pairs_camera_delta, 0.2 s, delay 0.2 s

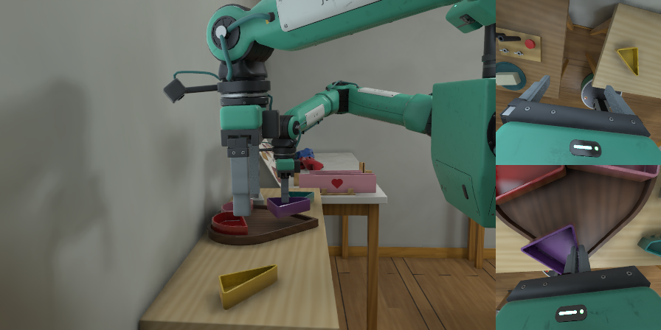R 109 98 1245, 3 99 16, 2 -16 99, 3. L 0 41 575, 4 99 16, 12 -16 98, 110. Base. Camera 376, -3 -99 -15

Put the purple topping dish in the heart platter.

R: position x=+1 y=+31 z=+5 rotation rx=-0.1 ry=+0.0 rz=+0.0 grip=-3 | L: position x=+0 y=+0 z=+0 | base forward=+0 left=+0 turn_left=+0.0
